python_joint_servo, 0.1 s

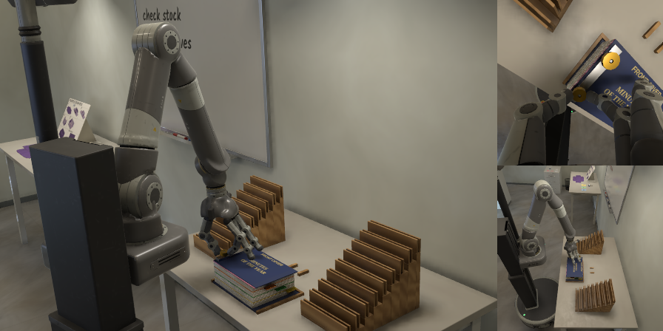R joints -16 19 -10 143 -5 21 70, 385 26 110, 2 -5 -100, 37 -93 5, 21, tips 0 -24 175, 30 104 173, 0 20 177, -30 98 175. Torso joints 806. Base. Camera -777 -1152 861, 71 64 -28, 66 -75 -6
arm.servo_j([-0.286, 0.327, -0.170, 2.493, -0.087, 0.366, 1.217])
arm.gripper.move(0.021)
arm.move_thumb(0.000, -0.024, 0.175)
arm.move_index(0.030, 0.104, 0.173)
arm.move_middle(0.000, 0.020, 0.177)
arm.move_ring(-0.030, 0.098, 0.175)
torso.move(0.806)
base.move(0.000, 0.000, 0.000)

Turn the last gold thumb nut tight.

arm.servo_j([-0.323, 0.342, -0.210, 2.485, -0.043, 0.376, 1.405])
arm.gripper.move(0.005)
arm.move_thumb(0.000, -0.004, 0.167)
arm.move_index(0.030, 0.108, 0.170)
arm.move_middle(0.000, -0.010, 0.163)
arm.move_ring(-0.030, 0.095, 0.176)
